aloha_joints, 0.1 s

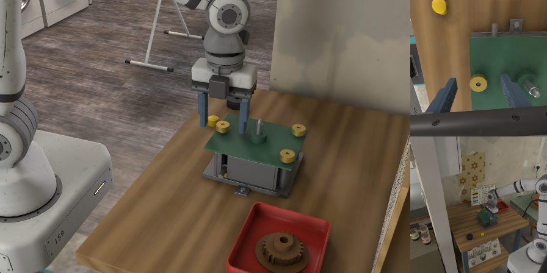R joints -24 7 118 0 55 113, 438 168 946, 0 0 -100, 100 1 0, 66. Torso joints 385. Base. Camera 641 -534 1412, -27 78 -56, 95 33 0
[-0.417, 0.122, 2.051, 0.003, 0.967, 1.971, 0.60, 0.385, 0.000, 0.000, 0.000]

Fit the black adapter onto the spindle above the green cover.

[-0.420, 0.095, 2.013, 0.003, 1.032, 1.930, 0.60, 0.385, 0.000, 0.000, 0.000]
